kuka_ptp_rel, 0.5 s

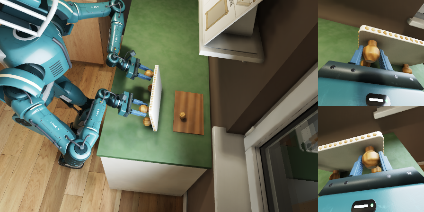R joints 70 35 -99 121 -7 -85 -82, 518 -96 150, 94 1 -33, 1 -100 -1, 44. L joints 77 40 -106 123 -3 -82 -76, 518 124 150, 94 -1 -35, -1 -100 1, 44. Torso joints 373. Base. Camera 536 -688 1165, 4 52 -85, 99 9 11

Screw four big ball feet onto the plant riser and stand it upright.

R: PTP_REL {A1 -7.69, A2 -0.78, A3 -7.01, A4 5.23, A5 -11.53, A6 -8.90, A7 4.37}
R: GRIP(34.5)
L: PTP_REL {A1 -8.40, A2 -0.62, A3 -5.94, A4 5.80, A5 -11.74, A6 -9.48, A7 4.22}
L: GRIP(34.5)
SET_torso({t1 1.0})
